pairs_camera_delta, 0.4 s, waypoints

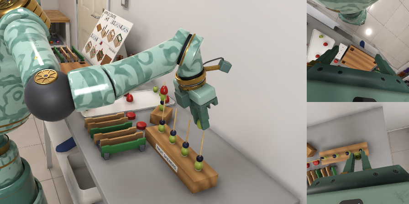R 122 50 746, 26 79 56, 46 41 -79, 20. L -477 -291 1128, -8 90 43, -74 -35 58, 110. Base. Camera 548, 8 -90 -43

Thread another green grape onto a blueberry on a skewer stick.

R: position x=+9 y=+9 z=+3 rotation rx=+0.0 ry=+0.1 rz=-0.1 grip=-2 | L: position x=+0 y=+0 z=+0 | base forward=+0 left=+0 turn_left=+0.0
